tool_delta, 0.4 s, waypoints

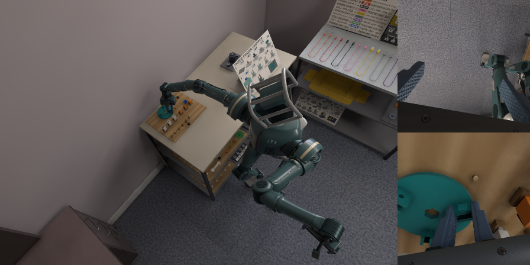R -449 1517 1106, -4 96 -27, 99 -1 -15, 22. L 309 1170 145, 0 100 0, -65 0 76, 110. Base. Camera 1548, -13 85 50, 99 15 0

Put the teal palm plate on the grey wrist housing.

R477500416500500500490 L500500500 B500500500
